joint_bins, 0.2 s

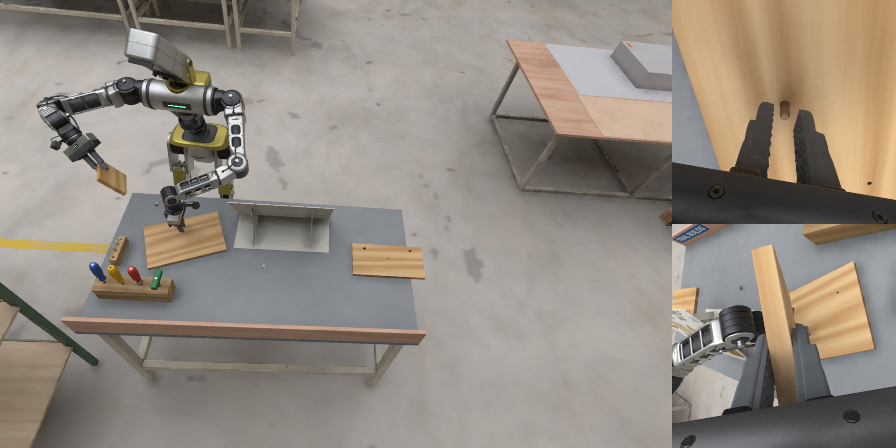R joints 80 60 -57 108 -77 65 32, 488 -159 368, 40 66 -63, 38 -75 -55, 15. L joints 69 17 -84 75 -110 84 153, 489 59 49, 0 0 -100, 100 9 0, 18. Torso joints 422. Base. Camera 1439 658 1437, -61 4 -79, -6 99 10

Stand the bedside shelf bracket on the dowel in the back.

128 128 128 128 128 128 128 2 129 128 129 129 129 130 128 42 128 128 128 128
